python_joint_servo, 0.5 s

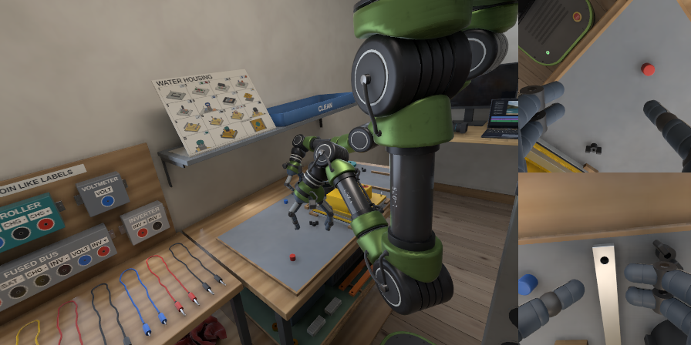R joints 4 45 42 43 -90 85, 709 -179 43, -1 5 -100, 0 -100 -5, 34, tips 0 -26 129, 12 25 131, -12 25 130. L joints -30 -12 138 -39 -106 -128, 362 136 136, 0 -1 -100, 77 64 0, 76, tips 0 47 145, 12 -47 147, -12 -46 147. Torso joints 621. Base. Camera -73 655 586, 74 -58 -35, -65 -74 -16
right.servo_j([0.063, 0.779, 0.730, 0.745, -1.571, 1.488])
right.gripper.move(0.034)
right.move_thumb(0.000, -0.026, 0.129)
right.move_index(0.012, 0.025, 0.131)
right.move_middle(-0.012, 0.025, 0.130)
left.servo_j([-0.518, -0.204, 2.408, -0.674, -1.846, -2.231])
left.gripper.move(0.076)
left.move_thumb(0.000, 0.047, 0.145)
left.move_index(0.012, -0.047, 0.147)
left.move_middle(-0.012, -0.046, 0.147)
torso.move(0.621)
base.move(0.000, 0.000, 0.000)

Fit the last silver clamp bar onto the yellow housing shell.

right.servo_j([0.061, 0.805, 0.592, 0.750, -1.480, 1.406])
right.move_index(0.012, 0.025, 0.130)
left.move_index(0.012, -0.046, 0.147)
